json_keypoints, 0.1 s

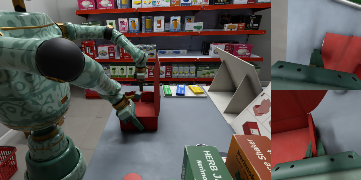R 513 -106 875, 56 2 -83, 3 -100 0, 10. L 508 291 863, 0 -1 -100, -2 -100 1, 0. Base. Camera 533 -674 1301, -6 91 -41, 100 5 -3
{"right": {"points": [446.3, -108.3, 974.6, 512.5, -91.0, 874.9, 513.5, -120.5, 874.8]}, "left": {"points": [508.2, 292.3, 983.1, 508.0, 280.8, 863.3, 508.4, 300.8, 863.0]}, "base": [0.0, 0.0, 0.000]}

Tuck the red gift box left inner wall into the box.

{"right": {"points": [446.5, -111.1, 968.3, 515.0, -98.4, 870.0, 515.8, -118.7, 870.0]}, "left": {"points": [509.1, 282.4, 980.0, 509.0, 271.2, 860.1, 509.4, 291.2, 859.9]}}
